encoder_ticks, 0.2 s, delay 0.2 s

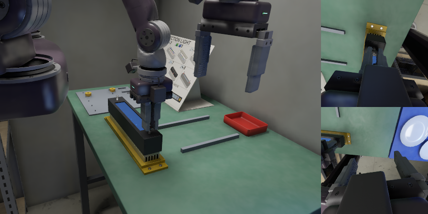R joints 23 8 22 105 0 46 -41, 381 -322 291, 0 1 -100, 30 -95 -1, 94. L joints -49 36 32 83 0 29 -39, 334 -126 113, 0 0 -100, -100 -3 0, 14. Torso joints 833. Base. Camera 85 -641 405, 44 81 -39, 89 -46 5
2305,2135,2293,3244,2052,2569,1586,94,1490,2461,2407,2993,2046,2381,1604,14,833,0,0,2048

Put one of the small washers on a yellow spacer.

2306,2135,2293,3243,2052,2570,1585,94,1491,2463,2408,2992,2047,2378,1602,0,833,0,0,2048
